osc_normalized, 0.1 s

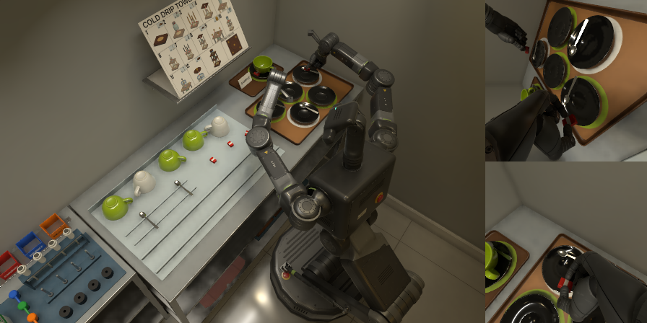R 662 -470 93, 22 50 -84, 30 -85 -43, 5, tips 18 32 107, 18 60 108, 7 43 69, -10 41 61, -22 40 55. L 626 -141 99, 38 36 -85, -15 93 33, 6, tips 18 -32 106, 19 -60 108, 7 -44 69, -10 -41 61, -21 -40 55. Base. Camera -191 740 1284, 43 -39 -81, -66 -75 0

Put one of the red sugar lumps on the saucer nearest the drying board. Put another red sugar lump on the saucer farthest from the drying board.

[0.024, 0.028, -0.081, 0.000, 0.000, 0.000, 0.97, 0.000, 0.000, 0.000, 0.000, 0.000, 0.000, 0.000, 0.000, 0.000, 0.000, 0.000, 0.000, 0.000, 0.000, 0.000, 0.007, 0.019, -0.081, 0.000, 0.000, 0.000, 0.96, 0.000, 0.000, 0.000, 0.000, 0.000, 0.000, 0.000, 0.000, 0.000, 0.000, 0.000, 0.000, 0.000, 0.000, 0.000, 0.000, 0.000, 0.000]
